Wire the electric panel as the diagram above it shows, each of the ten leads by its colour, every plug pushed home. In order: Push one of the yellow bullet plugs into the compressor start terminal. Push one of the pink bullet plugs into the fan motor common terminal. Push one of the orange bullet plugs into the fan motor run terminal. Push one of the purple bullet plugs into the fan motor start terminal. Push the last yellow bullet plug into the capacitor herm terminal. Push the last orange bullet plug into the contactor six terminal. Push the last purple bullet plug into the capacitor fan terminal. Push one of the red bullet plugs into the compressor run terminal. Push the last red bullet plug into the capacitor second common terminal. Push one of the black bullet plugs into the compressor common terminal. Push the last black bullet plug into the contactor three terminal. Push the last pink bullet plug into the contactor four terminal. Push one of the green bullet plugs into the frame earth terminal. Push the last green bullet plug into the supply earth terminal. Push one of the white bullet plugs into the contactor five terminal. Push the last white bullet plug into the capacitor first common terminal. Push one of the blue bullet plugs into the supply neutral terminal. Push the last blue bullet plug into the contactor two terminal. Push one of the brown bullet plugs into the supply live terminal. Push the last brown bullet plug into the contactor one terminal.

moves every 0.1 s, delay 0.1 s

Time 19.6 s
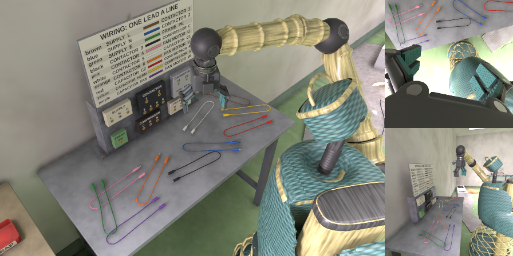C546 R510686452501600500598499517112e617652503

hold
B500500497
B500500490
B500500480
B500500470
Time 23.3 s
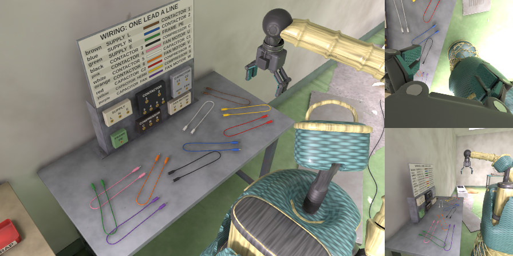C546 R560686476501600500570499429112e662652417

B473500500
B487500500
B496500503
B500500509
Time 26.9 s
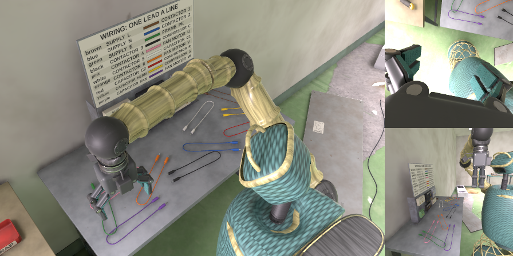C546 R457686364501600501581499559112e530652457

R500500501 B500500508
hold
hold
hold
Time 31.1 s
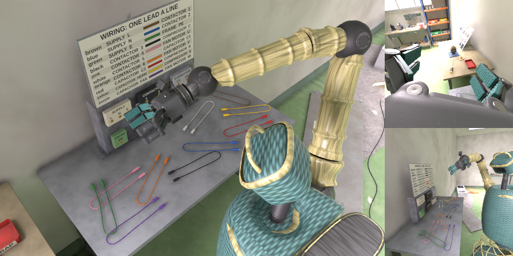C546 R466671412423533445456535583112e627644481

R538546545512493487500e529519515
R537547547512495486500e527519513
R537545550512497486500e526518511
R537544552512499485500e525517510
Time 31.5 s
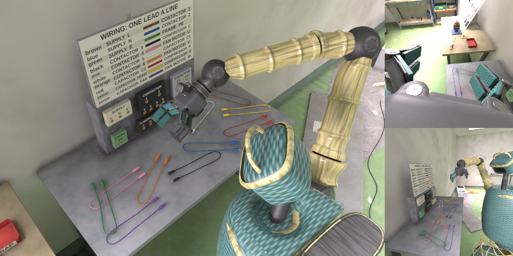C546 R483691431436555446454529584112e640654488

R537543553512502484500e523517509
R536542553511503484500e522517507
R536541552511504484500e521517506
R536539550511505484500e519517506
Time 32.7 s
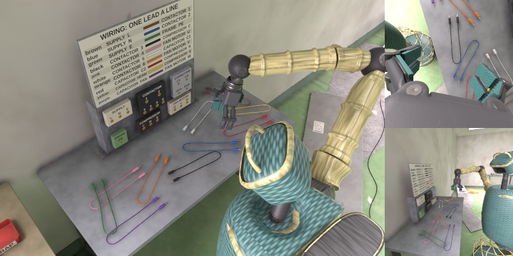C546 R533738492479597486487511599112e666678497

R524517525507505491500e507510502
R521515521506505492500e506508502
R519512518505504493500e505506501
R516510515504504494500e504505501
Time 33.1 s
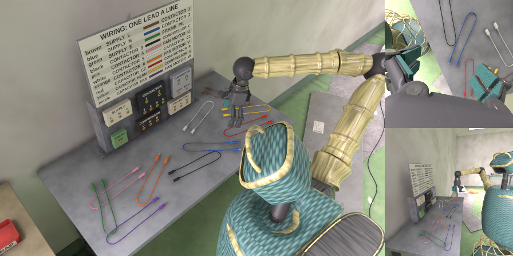C546 R543744501489599494494505600112e670683498

R513508512504503495500e503505501
R509506509503502496500e502503501
R506503506502502497500e501502500
R504502504
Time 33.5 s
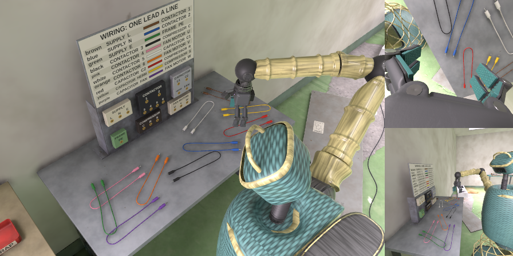C546 R548748506495600499499501600112e671685498

hold
hold
hold
hold
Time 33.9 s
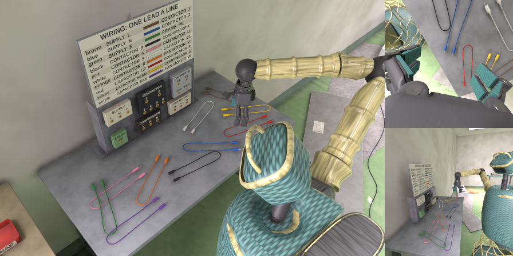C546 R549748507496600500499500600112e671686498

hold
R499499499
hold
hold
hold
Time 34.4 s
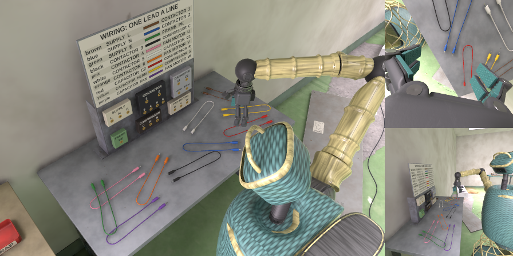C546 R549748507496600500499500600112e671685498

R500506511500499500460e499514510
R499512524500498500460e499529520
R499520539500498500460e497528519
R499525548500498500460e496519514
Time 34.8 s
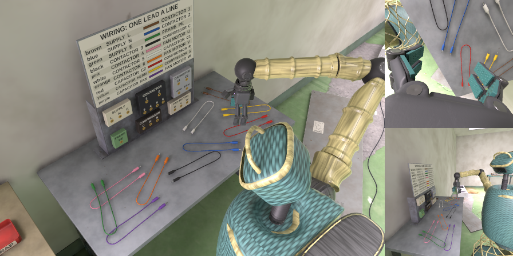C546 R549751514496600499497500600083e671694504

R499526551501497500476e493513512
R498527553501496500500e491511512
R498527555501496500500e488509512
R498528555501496500500e486508512
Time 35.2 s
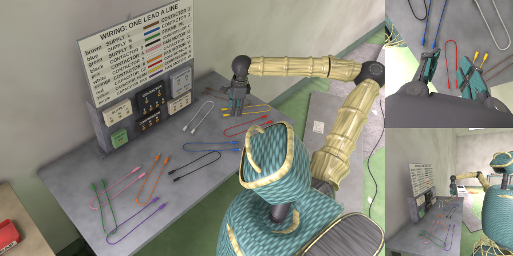C546 R549763537497600499492501600048e667699510

R498527554501496500500e485507512
R498527554501496500500e483507513
R497526553502497500500e482506513
R498525550502497500500
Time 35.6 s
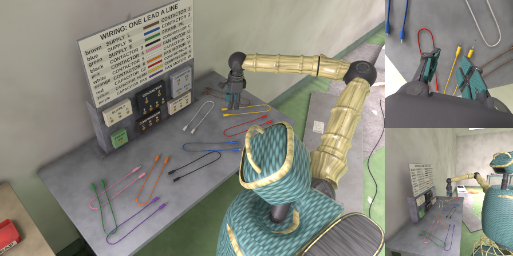C546 R548777563497600498486501599048e659702516

R498519540501497501500
R499513528501498501500
R499506514
hold
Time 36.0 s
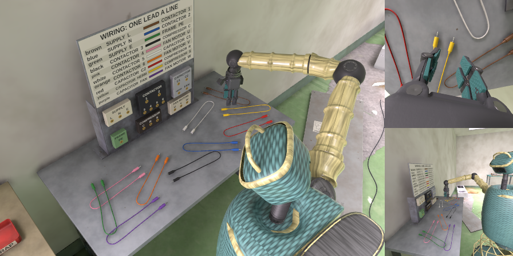C546 R548783576497600498483501599048e654704519

hold
hold
R499513496501499500476
R499527493
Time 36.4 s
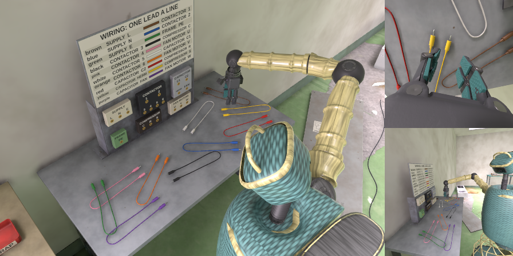C546 R548784576496600499483500599048e654704519

R499529494e500511504
R499522497500500500500
R501514498
R501507499
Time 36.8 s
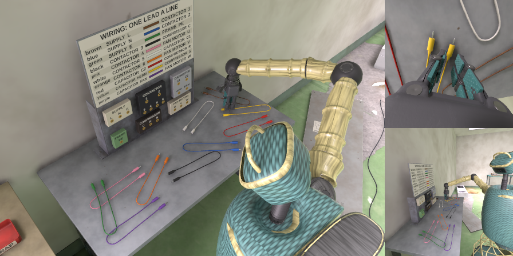C546 R548795574497600499482500598024e653707521

R500503499
R498503499
hold
hold
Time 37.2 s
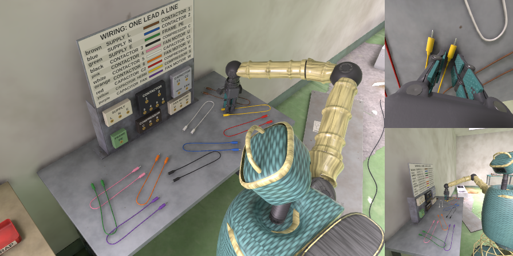C546 R548796574497600500482500598023e653707521

R499503500
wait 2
R499502500
R499501500500500501490
R499500500500500501490
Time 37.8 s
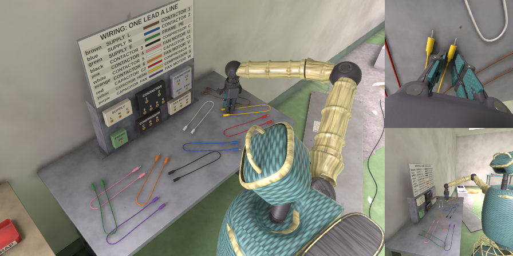C546 R548796574497600500482500598023e653707521

R499500500500500501490
R499500499500500500487
R500500499
hold
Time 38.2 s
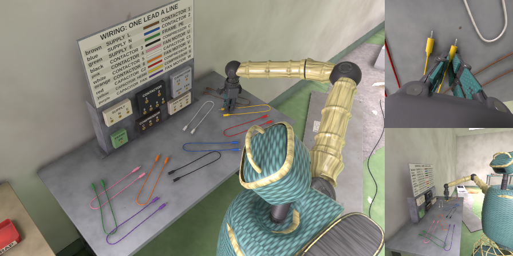C546 R548796574497600499482500598010e653707521

R500498500
R500487500
R501473500
R504455500500502500500e509492493
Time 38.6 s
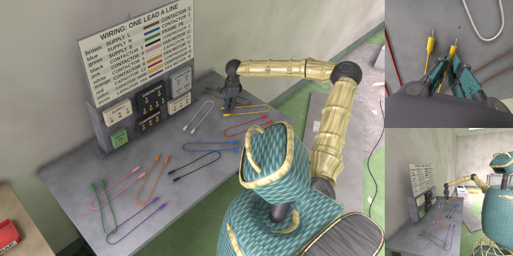C546 R548791574497600500482500598010e654706520

R508443500500504500500
R511438501500505500500
R512435502500506500500e509483488
R513433502499506500500e507484489
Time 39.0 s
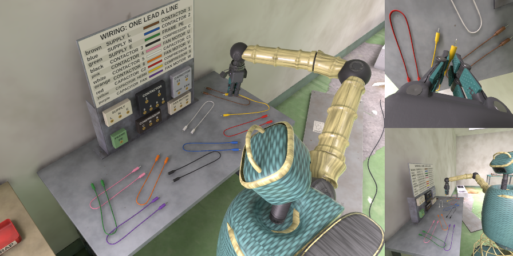C546 R552765575496600500489499599010e659700514

R514433503499506499500e505483489
R515434503500506499500e503482489
R515434502500507499500e501480488
R515433502500507500500e498479489
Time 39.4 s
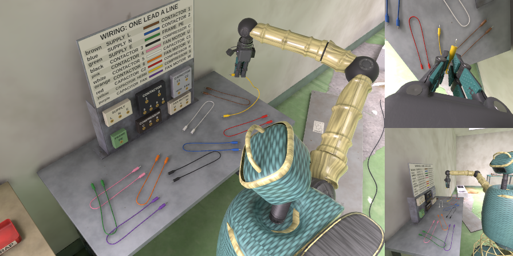C546 R560733576496600500500500600010e661693509

R514433502500506500500e496478490
R514433503500506499500e493476490
R514434502499506499500e490475489
R513434502500506499500e487475489
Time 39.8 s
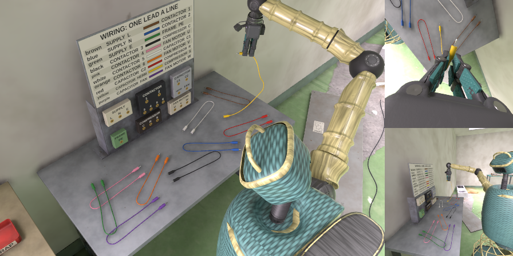C546 R566704577495600500509500600010e659683505

R513433502500507500500e485475490
R514433503500507500500e483474490
R514434502500506499500e479473489
R512434501500506499500e475472489
